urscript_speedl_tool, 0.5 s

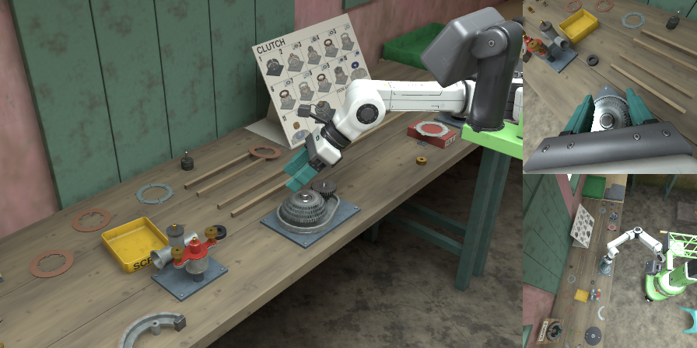R 58 692 1096, -67 74 -4, -5 0 100, 57. Base. Camera 1625, -1 53 85, 100 2 0

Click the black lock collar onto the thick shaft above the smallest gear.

speedl(in_tool([0.139, -0.080, 0.142, -0.30, -0.01, 0.31]), a=5)
rq_move(110)
set_base([0.000, 0.000, 0.000])
